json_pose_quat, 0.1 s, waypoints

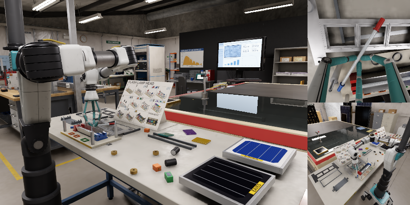R 335 253 28, -3 -10 -99, -46 -88 10, 11, tips 0 -13 199, 10 7 199, -9 7 199. Base. Camera -93 -925 374, 59 79 -18, 80 -60 -2
{"arm": {"position": [0.335, 0.253, 0.028], "rotation": [0.052, 0.970, -0.238, -0.002], "gripper": 0.011, "thumb": [0.000, -0.013, 0.199], "index": [0.010, 0.007, 0.199], "middle": [-0.009, 0.007, 0.199]}, "base": [0.000, 0.000, 0.000]}

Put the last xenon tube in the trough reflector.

{"arm": {"position": [0.333, 0.250, 0.096], "rotation": [0.048, 0.981, -0.190, 0.002], "gripper": 0.000, "thumb": [0.000, -0.008, 0.198], "index": [0.009, 0.003, 0.198], "middle": [-0.008, 0.003, 0.198]}}
